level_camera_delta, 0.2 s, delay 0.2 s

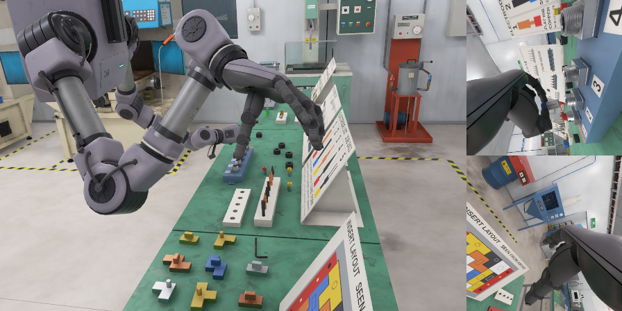R 53 197 514, 1 82 -58, 95 -19 -25, 96, tips 15 -12 123, 26 105 124, 5 106 125, -16 106 122, -40 102 103. L 10 565 1579, 36 39 85, -93 25 28, 3, tips 16 -32 108, 22 -56 110, 5 -45 63, -12 -43 56, -28 -41 51. Base. Camera 666, -2 38 93, 100 6 0

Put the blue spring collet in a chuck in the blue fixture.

R500500500 L502503499501500503497t502493497i500506496m500500500r500500500l500500500
